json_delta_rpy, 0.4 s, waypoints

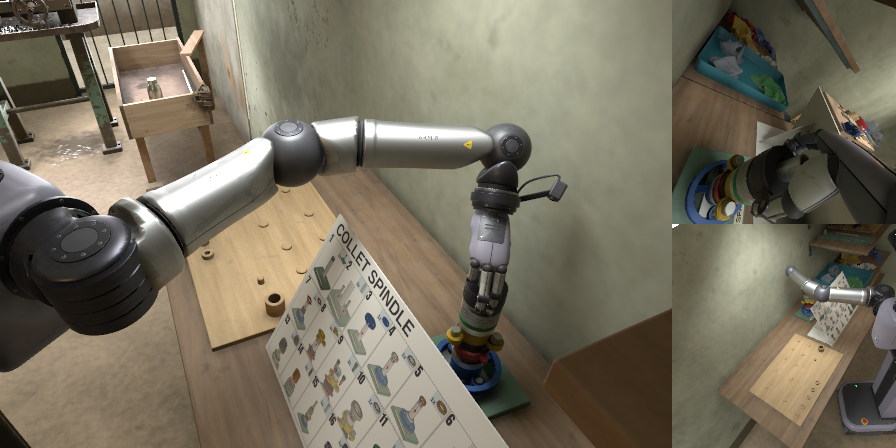R 424 -489 220, 0 0 -100, -96 -27 0, 60, tips 12 3 105, 20 75 106, 5 75 105, -8 36 47. Base. Camera -101 -566 730, 66 42 -62, 53 -85 -1

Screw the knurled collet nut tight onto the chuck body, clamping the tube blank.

{"arm": {"position": {"x": -0.5, "y": 0.7, "z": 0.9}, "rotation": {"roll": 0.0, "pitch": 0.4, "yaw": 54.5}, "grip": 0.80, "thumb": {"thumb_x": -0.3, "thumb_y": -2.1, "thumb_z": 0.0}, "index": {"index_x": 0.0, "index_y": 2.4, "index_z": 0.0}, "middle": {"middle_x": 0.1, "middle_y": 2.6, "middle_z": 0.0}, "ring": {"ring_x": 0.0, "ring_y": -1.0, "ring_z": 3.0}}, "base": {"forward": -0.1, "left": 0.0, "turn_left": 0.0}}
